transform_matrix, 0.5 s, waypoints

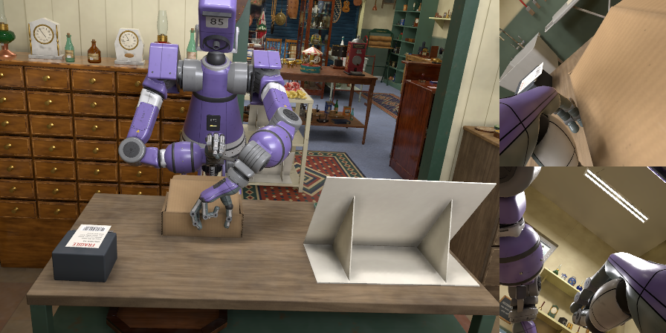R 420 23 183, 99 -2 -15, 15 0 99, 0, tips 15 42 124, 24 50 125, 6 50 125, -10 41 60. L 640 18 53, 12 1 -99, -9 100 0, 60, tips 15 -9 124, 23 -84 125, 7 -84 125, -10 -40 66. Base. Camera 1776 22 630, -94 7 -33, 5 100 7
right matrix: 0.017 0.148 0.989 0.420 1.000 -0.001 -0.017 0.023 -0.002 0.989 -0.148 0.183; gripper: 0.000; thumb: 0.015 0.042 0.124; index: 0.024 0.050 0.125; middle: 0.006 0.050 0.125; ring: -0.010 0.041 0.060
left matrix: -0.989 -0.092 0.118 0.640 -0.092 0.996 0.011 0.018 -0.119 0.000 -0.993 0.053; gripper: 0.060; thumb: 0.015 -0.009 0.124; index: 0.023 -0.084 0.125; middle: 0.007 -0.084 0.125; ring: -0.010 -0.040 0.066
base: 0.000 0.000 0.000

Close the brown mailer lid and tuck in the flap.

right matrix: -0.013 0.170 0.985 0.400 1.000 0.005 0.012 0.020 -0.002 0.986 -0.170 0.107; thumb: 0.015 0.045 0.123; index: 0.024 0.049 0.125; middle: 0.006 0.049 0.125; ring: -0.010 0.041 0.061
left matrix: -0.989 -0.093 0.119 0.639 -0.092 0.996 0.011 0.018 -0.119 0.000 -0.993 0.053; ring: -0.010 -0.040 0.067
